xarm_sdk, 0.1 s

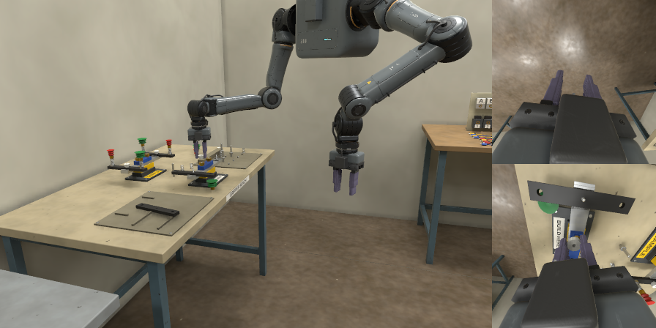R 464 -318 132, -1 0 -100, 83 -55 -1, 25. L 301 370 137, 0 0 -100, 30 -96 0, 41. Base. Camera 1145 1121 544, -52 -81 -28, -84 54 -3
right.set_servo_cartesian([464.1, -318.2, 132.4, -179.6, 0.6, 56.6])
right.set_gripper_position(223)
left.set_servo_cartesian([300.8, 370.5, 137.1, 180.0, -0.3, 17.2])
left.set_gripper_position(372)
base.move(0.0, 0.0, 0.0)

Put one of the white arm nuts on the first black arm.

right.set_servo_cartesian([496.9, -295.4, 123.9, -179.6, 0.0, 63.2])
right.set_gripper_position(103)
left.set_servo_cartesian([300.7, 370.6, 137.0, 180.0, -0.2, 17.2])
